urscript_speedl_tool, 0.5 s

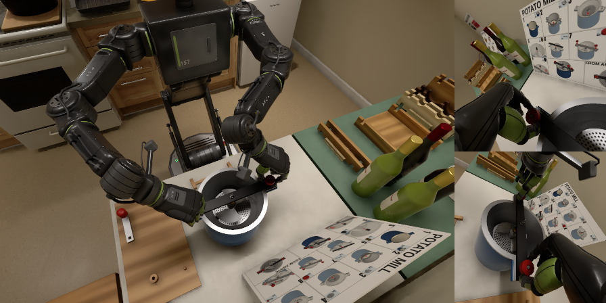R -95 579 217, 1 100 0, 100 -1 -8, 14, tips 16 26 124, 16 65 125, 6 44 72, -10 40 64, -21 39 58. L 130 580 313, 0 100 0, -100 0 10, 13, tips 15 -26 124, 16 -65 126, 7 -44 72, -10 -41 64, -21 -39 58. Base. Camera 759, 0 81 58, 100 0 0

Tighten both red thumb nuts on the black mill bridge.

speedl(in_tool([-0.001, -0.003, 0.001, 0.01, -0.01, 1.31]), a=5) # right
rq_move(255) # right
set_thumb([0.000, 0.002, 0.000]) # right
set_index([0.000, -0.003, 0.000]) # right
set_middle([0.000, 0.000, -0.008]) # right
set_ring([0.000, 0.000, -0.008]) # right
set_little([0.000, 0.000, -0.005]) # right
speedl(in_tool([0.001, 0.001, 0.001, -0.01, 0.00, 1.30]), a=5) # left
rq_move(255) # left
set_thumb([-0.001, -0.001, 0.000]) # left
set_index([0.000, 0.003, -0.002]) # left
set_middle([0.000, 0.000, -0.009]) # left
set_ring([0.000, -0.001, -0.008]) # left
set_little([0.000, -0.001, -0.005]) # left
set_base([0.000, 0.000, 0.000])
